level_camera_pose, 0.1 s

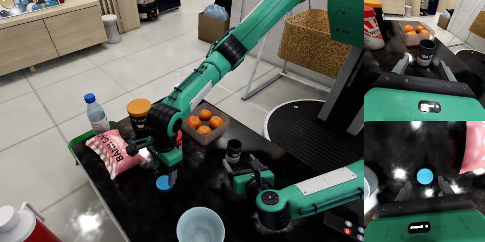R -83 588 403, -10 99 -8, -65 0 76, 72. L 157 598 448, -18 31 93, 98 1 18, 80. Camera 654, -3 68 73, 100 4 0
R479647351490599492435500576072 L539649362482531593598501518080

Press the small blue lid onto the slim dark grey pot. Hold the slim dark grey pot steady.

R478649350489599492436499576072
